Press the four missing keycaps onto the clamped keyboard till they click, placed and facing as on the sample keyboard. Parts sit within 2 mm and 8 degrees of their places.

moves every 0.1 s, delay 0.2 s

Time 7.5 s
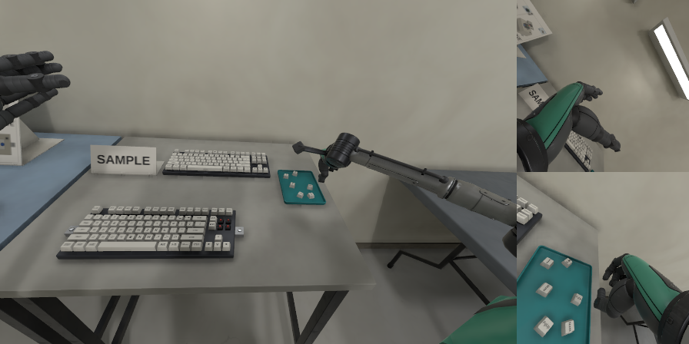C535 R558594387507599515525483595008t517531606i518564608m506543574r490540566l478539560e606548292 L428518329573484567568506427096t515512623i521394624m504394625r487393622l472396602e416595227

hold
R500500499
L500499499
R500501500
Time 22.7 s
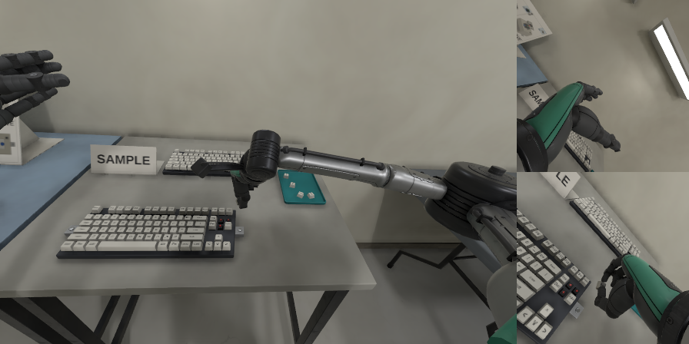C535 R493590345500600500476500597003t518534606i519559609m507545565r490542557l478542552e586546308 L428518329573484567568506427096t515512623i521394624m504394625r487393622l472396602e416595227

R486513483500509500500
R494509492500505500500
hold
hold
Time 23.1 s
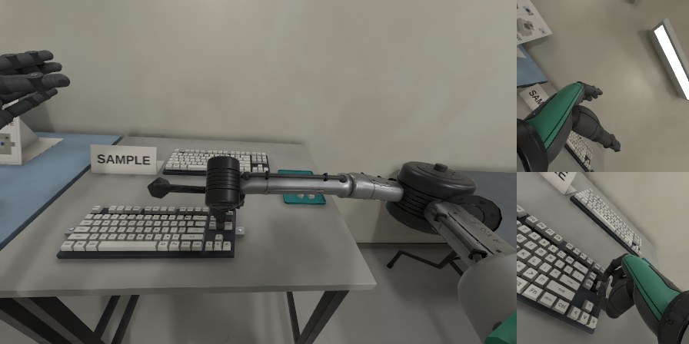C535 R484595335500600500494500600003t518534606i519559609m507545565r490542557l478542552e573550313 L428518329573483567568506427096t515512623i521394624m504394625r487393622l472396602e416595227

R500500500
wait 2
R499501500498502499500t500502499i500495497
R499504500496504499500i500496497
R499506499497504500500t500501500m500500501r500500501l501499501
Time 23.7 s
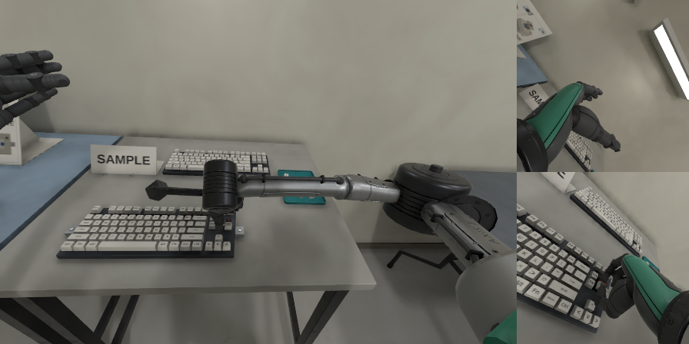C535 R484596335500600499495501600003t518534606i519559609m507545565r490542557l478542552e572550313 L428518329573484567568506427096t515512623i521394624m504394625r487393622l472396602e416595227

R500507500i500497498m500499502r500500502
R501506500l501499502
R501504500i500498500m500500502r500499502
Rt500502499i500498500m500500502
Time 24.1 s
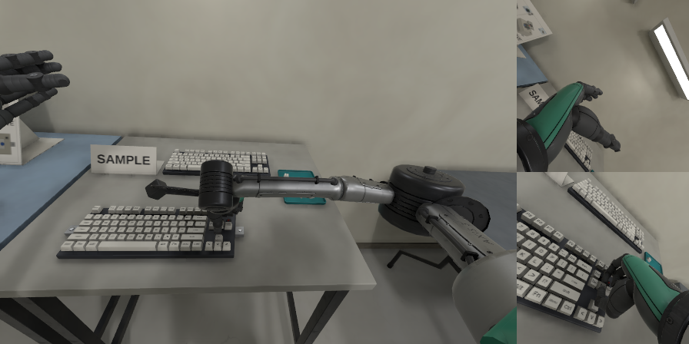C535 R484598335500600496499504600003t518533607i518558607m507544566r490542559l479541553e570552313 L428518329573484567568506427096t515512623i521394624m504394625r487393622l472396602e416595227

Rl500500501
Rr500500501
Ri500499500m500500501
Rt500501499
hold
Rt500499500i500501500m500500499r500500499
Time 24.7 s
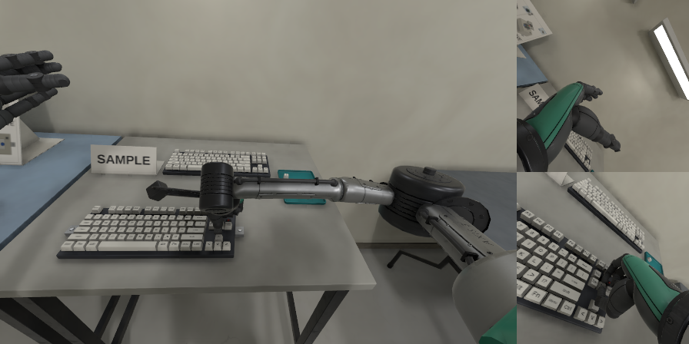C535 R484599335500600496499504600002t518533607i519557607m507544569r490541561l479540555e570552313 L428518329573484567568506427096t515512623i521394624m504394625r487393622l472396602e416595227

Rt500498500
R500501500t500497500i500502500
Rt500497500i499504501
Ri499504501
Ri499504501m500500503r500500502l500500501
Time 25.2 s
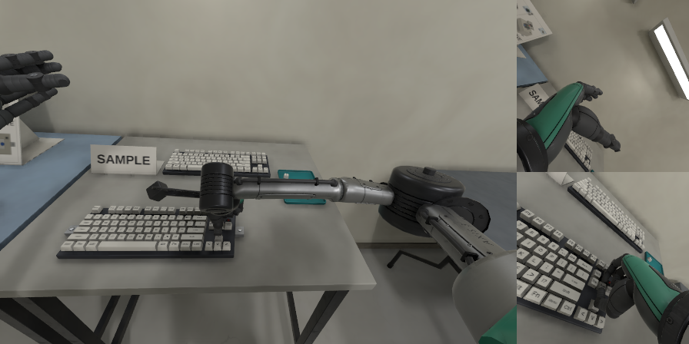C535 R484599335500600496499504600005t518531607i519558606m507544568r490541560l479540555e570552313 L428518329573484567568506427096t515512623i521394624m504394625r487393622l472396602e416595227

Rm500500505r500499503l500499503
Rt500501500r500498503
Ri500501500r500499503l501499503
Rm500500502
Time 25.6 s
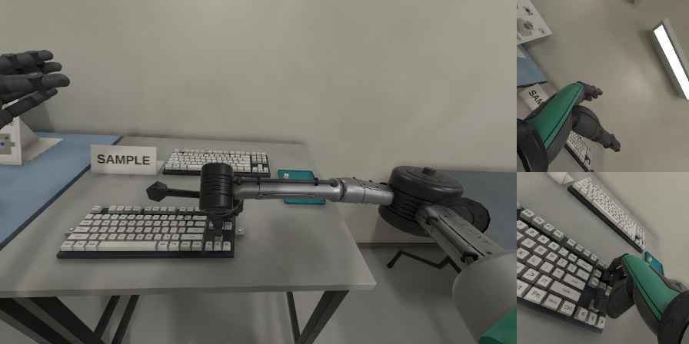C535 R484599335500600496499504600009t518529607i518563608m507543571r490540563l478540557e570552313 L428518329573484567568506427096t515512623i521394624m504394625r487393622l472396602e416595227

Rl500500501
R500499499r500501501
R500494499506500500500
R500490499512500500500
R500491506515500500500
R500496513514500500500
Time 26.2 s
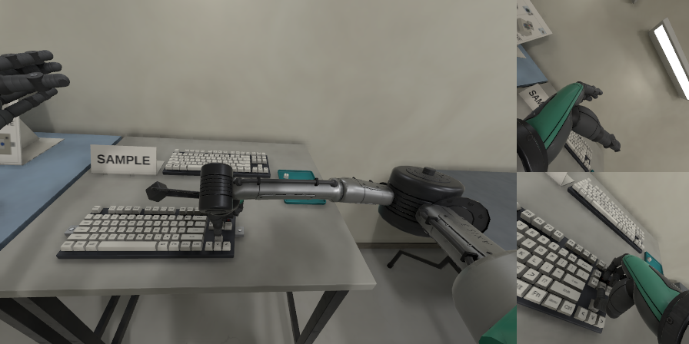C535 R484598335500600499499501600008t518530607i518564608m507543574r491540566l478539559e570552313 L428518329573484567568506427096t515512623i521394624m504394625r487393622l472396602e416595227

R500501511509500500500
R501505505
R501508501
R500510500e501499500
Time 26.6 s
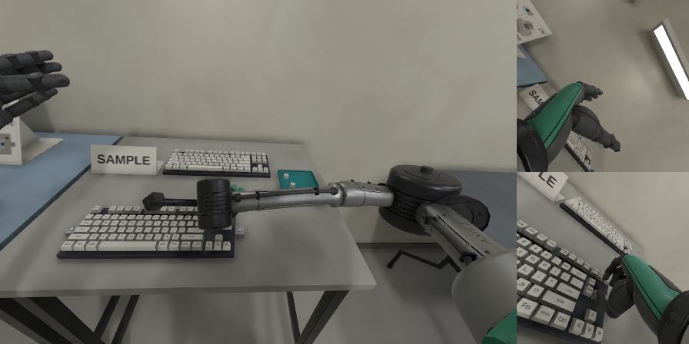C535 R484596339500599517499483599008t518530607i518564608m507543574r491541566l478539559e570552313 L428518329573484567568506427096t515512623i521394624m504394625r487393622l472396602e416595227

R500510499
R500512500
R501512501t501498502
Rt501496504
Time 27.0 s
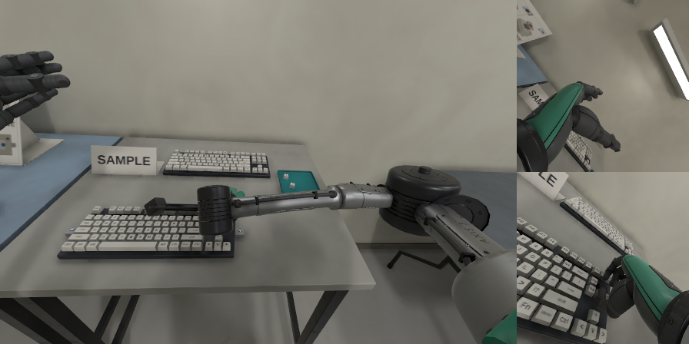C535 R484599339500598518499482598007t517532604i518564608m507543574r491541566l478539559e569552314 L428518329573483567568506427096t515512623i521394624m504394625r487393622l472396602e416595227

R501510502
hold
R501509502t502495505
R501503502t502495506
R502496502t502494506
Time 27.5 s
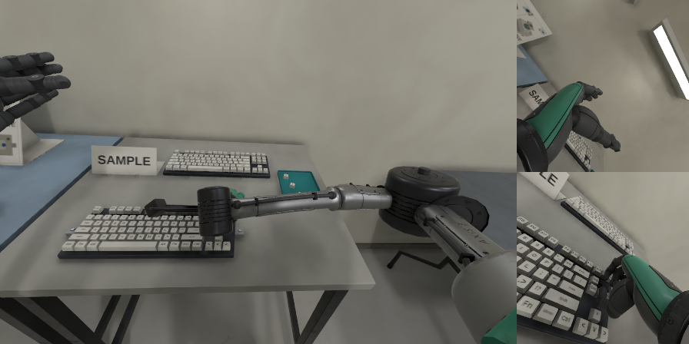C535 R483599339500599517499483599006t516533603i518564608m507543574r491541566l478539559e569552314 L428518329573483567568506427096t515512623i521394624m504394625r487393622l472396602e416595228

R504489504502500501500t502494506
R508483508504501503500
R520479521506502505500t500500499
R532480533507503507500t499503497
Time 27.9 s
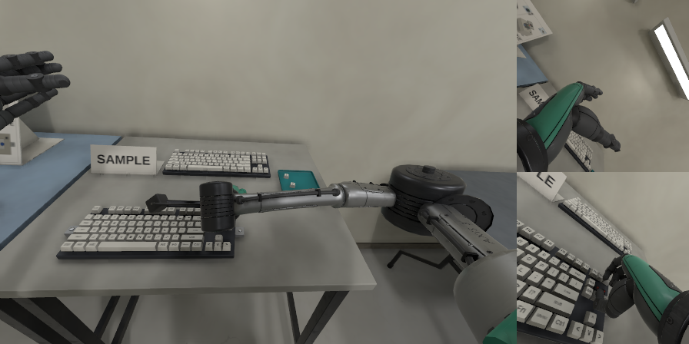C535 R485596340499598518500482598012t519527610i518564608m507543574r491541566l478539559e571551313 L428518329573484567568506427096t515512623i521394624m504394625r487393622l472396602e416595227

R539485542507503507500e543489484
R540491544507504506500t499502498e539490483
R540495545505505505500
R540499544503505504500
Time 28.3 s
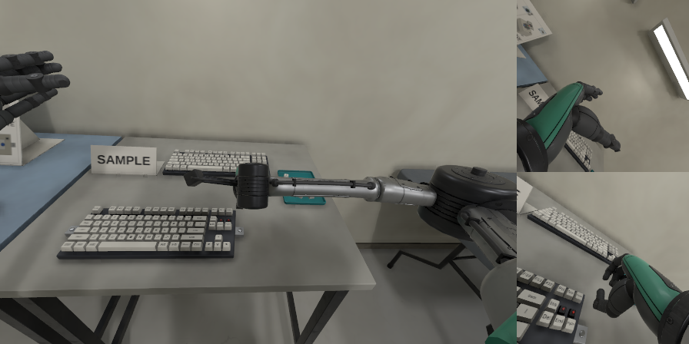C535 R497589355492596528505473596010t518529607i518564608m507543574r491541566l478539559e584548309 L428518329573484567568506427096t515512623i521394624m504394625r487393622l472396602e416595227

R540502545501505503500
R539504546498505501500
R537507544494505499500
R534508541491505498500e497495503
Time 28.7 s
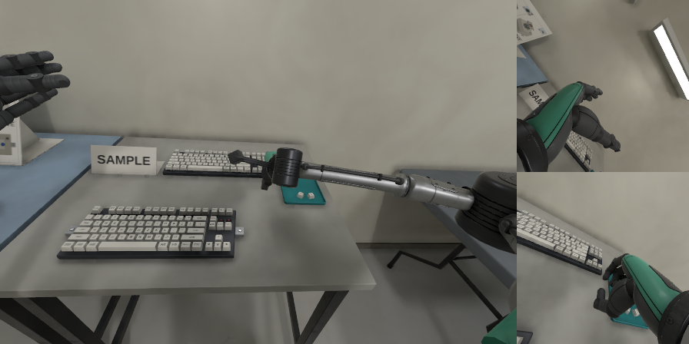C535 R514589373489594531514470594009t518530606i518564608m507543574r491541566l478539559e595546303 L428518329573484567568506427096t515512623i521394624m504394625r487393622l472396602e416595227

R529510536488505497500
R524511531486504496500
R517513523485503495500
R512513517486503495500
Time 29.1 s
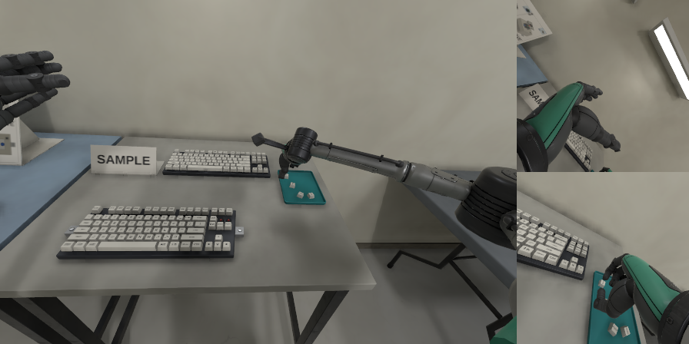C535 R527593389494598518519484597009t517530606i518564608m507543574r491541566l478539559e594544303 L428518329573484567568506427096t515512623i521394624m504394625r487393622l472396602e416595227

R506510510490502497500
R503507504494501498500
R501504501
hold
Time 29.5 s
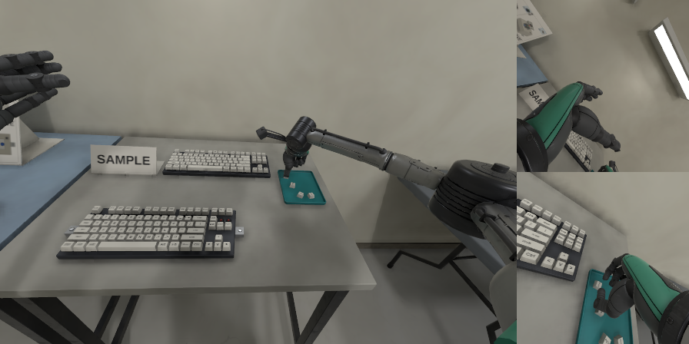C535 R532598395499600500522500598009t517530606i518564608m507543574r491541566l478539559e587545307 L428518329573484567568506427096t515512623i521394624m504394625r487393622l472396602e416595227

hold
hold
R501505503500499500500
R502510506
R501511505500499500500
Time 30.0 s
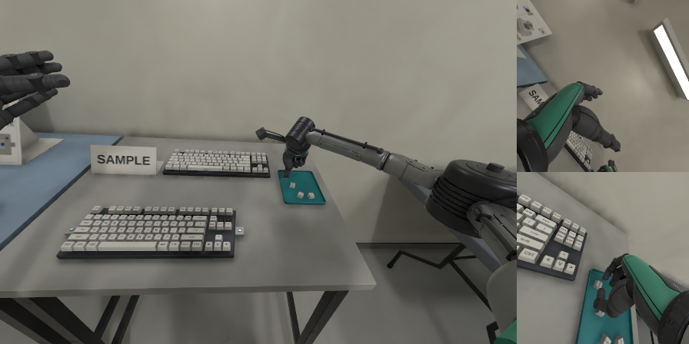C535 R532598395500600499522501597009t517530606i518564608m507543574r491541566l478539559e586545308 L428518329573484567568506427096t515512623i521394624m504394625r487393622l472396602e416595227

R500509502
R500506500
R500503499
R500501499
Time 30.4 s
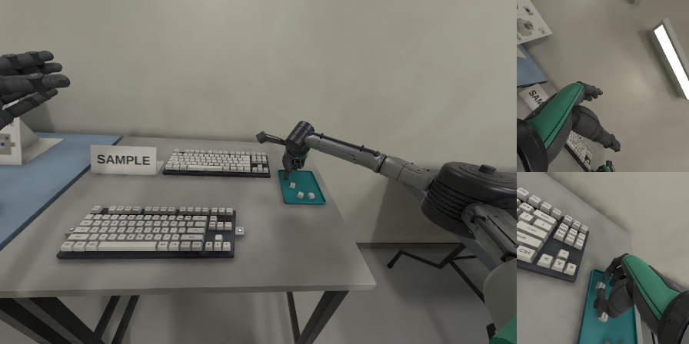C535 R533602397500600499521501598009t517530606i518564608m507543574r491541566l478539559e585547308 L428518329573484567568506427096t515512623i521394624m504394625r487393622l472396602e416595227

hold
hold
hold
Rt500504500i500495500
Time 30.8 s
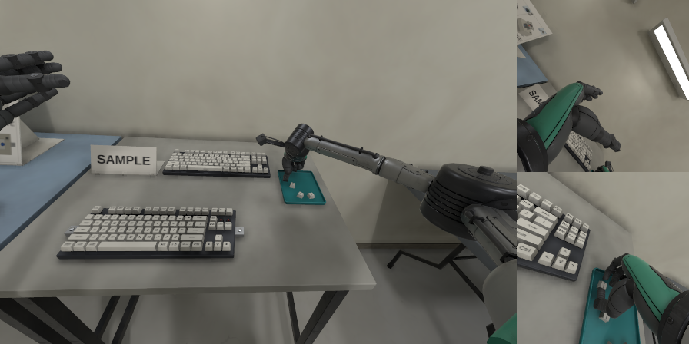C535 R533604396500600499521501598009t517530606i518564608m507543574r491541566l478539559e585547308 L428518329573484567568506427096t515512623i521394624m504394625r487393622l472396602e416595227

hold
Rt500504500i501495500
Ri501495500
Rt500499499i500499499
Rt500501498i500497498m500500498r499500498l500500498
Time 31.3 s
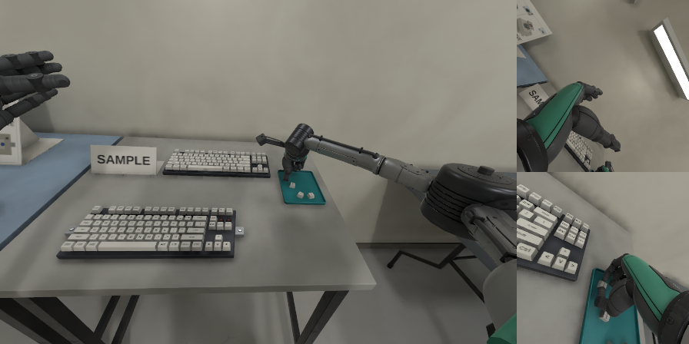C535 R533603396500600499521501598004t517533607i518560608m507543574r491541566l478539559e585547308 L428518329573484567568506427096t515512623i521394624m504394625r487393622l472396602e416595227

Rt500502498m500500497r499500497l501500497
Rt501504499i501496499m500500497
Rm500500497r500500497l501501497
Rm500500497r500500497
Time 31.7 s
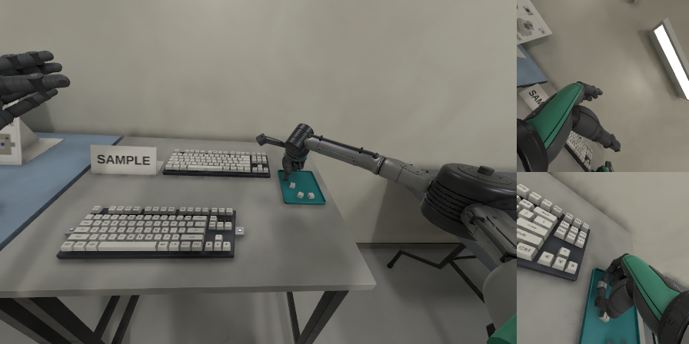C535 R533604396500600499521501598004t518533606i518559608m507543572r490540563l479539557e585547308 L428518329573484567568506427096t515512623i521394624m504394625r487393622l472396602e416595227

Rt500503498i500496498m500500497l500500498
R499496499500498500500m500500497r500501497l500500498
R498488498500494500500
R492478491500489500500m500501498l500501498
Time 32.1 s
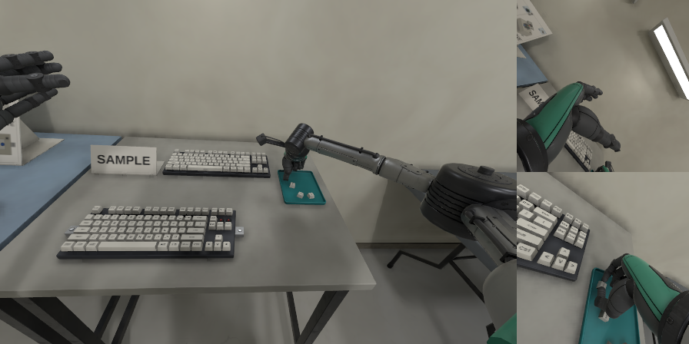C535 R533603396500600499521501598004t518533607i518559608m507543568r490540560l479540554e585547308 L428518329573484567568506427096t515512623i521394624m504394625r487393622l472396602e416595227

R483472479500482500500e514488494
R475473471500478500500m500501498r500501499l500501499
R473480468500476500500
R473487468499475501500
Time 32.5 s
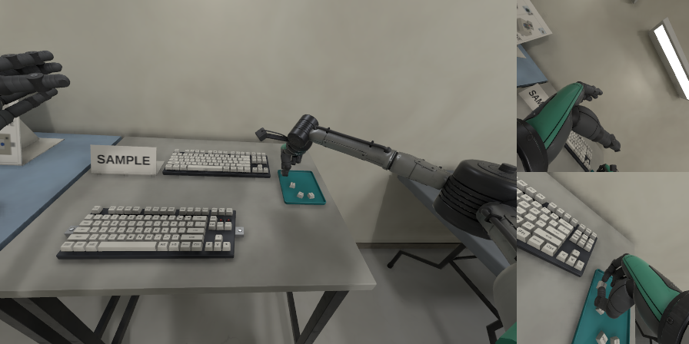C535 R528594391500600500502500600004t518533607i518559608m507544565r490541558l478541552e588544307 L428518329573483567568506427096t515512623i521394624m504394625r487393622l472396602e416595227

R474491469499475501500
R474494470499475501500
R475495471499475500500
R476497472499475500500
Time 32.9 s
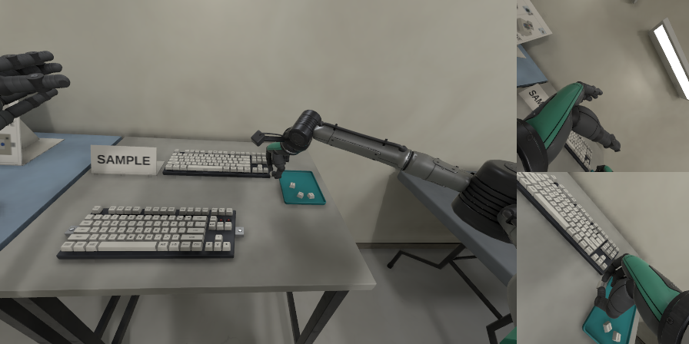C535 R517589378500600500467500595004t518533606i518559608m507545564r490542558l478541552e593542304 L428518329573484567568506427096t515512623i521394624m504394625r487393622l472396602e416595227

R477498472499475501500
R477499473499475501500e502497499
R478500474500475501500
R478501474500475501500
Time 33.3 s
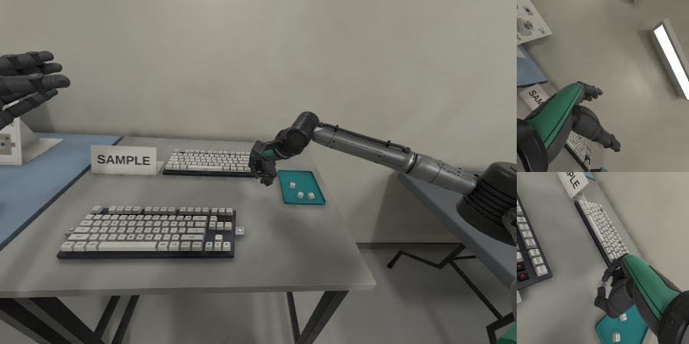C535 R507588367500600500436501577004t518533606i518559608m507545564r490542558l478541552e595543303 L428518329573484567568506427096t515512623i521394624m504394625r487393622l472396602e416595227

R478502473499475501500
R478502474499475500500
R477503474500475500500
R478505474500475500500
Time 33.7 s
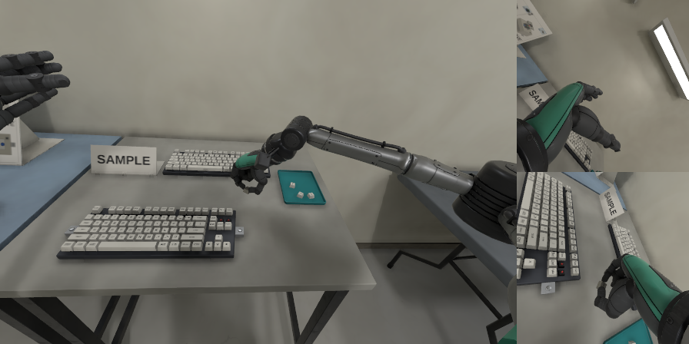C535 R498588356500600500413500550004t518533606i518559608m507545564r490542558l478541552e593543304 L428518329573484567568506427096t515512623i521394624m504394625r487393622l472396602e416595227

R478507473499475501500
R479509475499476501500
R481511478499479500500
R486511484500484500500
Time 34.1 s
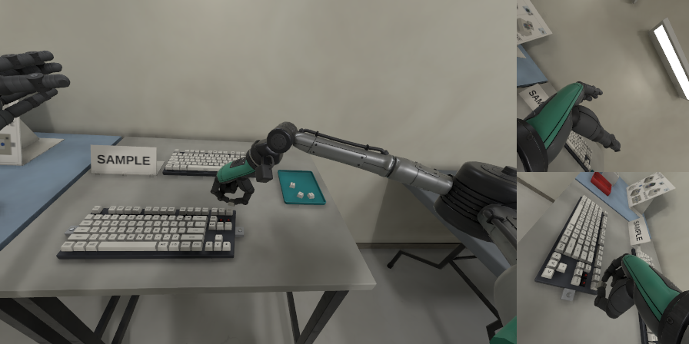C535 R488591345500600500401500517004t518533606i518559608m507545564r490542558l478541552e589545306 L428518329573484567568506427096t515512623i521394624m504394625r487393622l472396602e416595227

R492510491500489500500
R498507496500494500500
hold
hold
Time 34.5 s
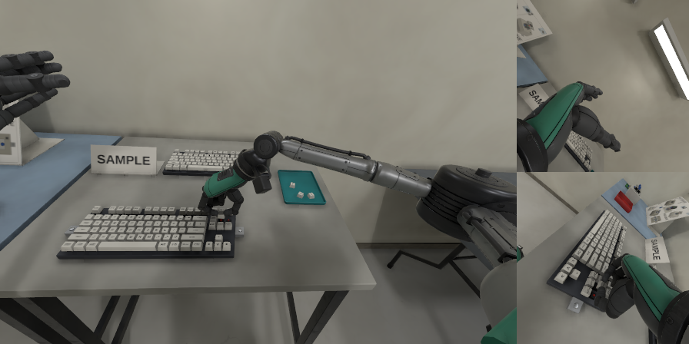C535 R483595340500600500400500496004t518533606i518559608m507545564r490542558l478541552e584548309 L428518329573484567568506427096t515512623i521394624m504394625r487393622l472396602e416595227

R500500500
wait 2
R500501500499500504500
R500502500499501507500t500502499m500500501l501500501
R501505500500501506500r500500501e508501496
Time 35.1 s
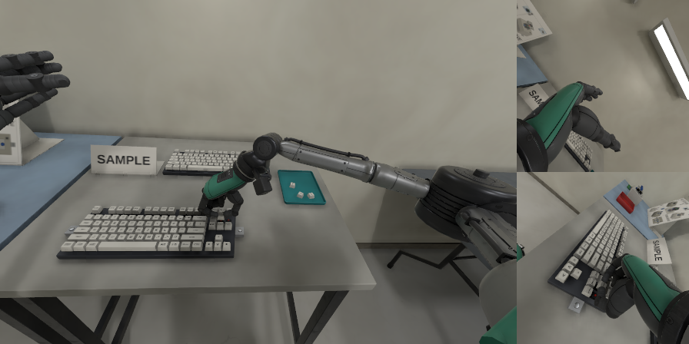C535 R483596339500600500400500495004t518533606i518559608m507545564r490542558l478541552e584549309 L428518329573484567568506427096t515512623i521394624m504394625r487393622l472396602e416595227

R501505500500500503500t500501499i501497498m500499502l501499502
R500504500t499501499m500499502r500499502
R499503500m500499502
Rm500500502l500500501
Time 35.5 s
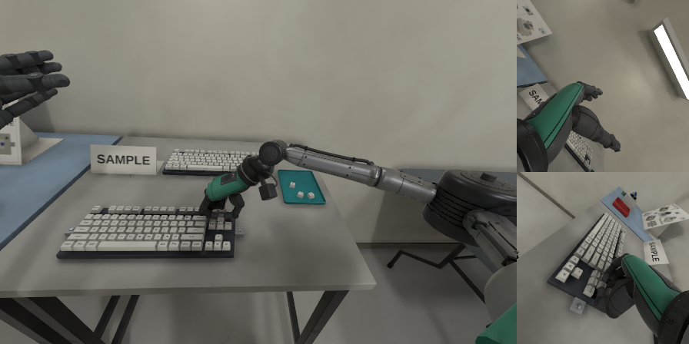C535 R483598339493600500400493495004t518533607i518559608m507544566r490542559l479541553e586549307 L428518329573484567568506427096t515512623i521394624m504394625r487393622l472396602e416595227

Rr500500501l500500501
Ri500498499m500500502
Rr500500501l500500501
Rt500500499
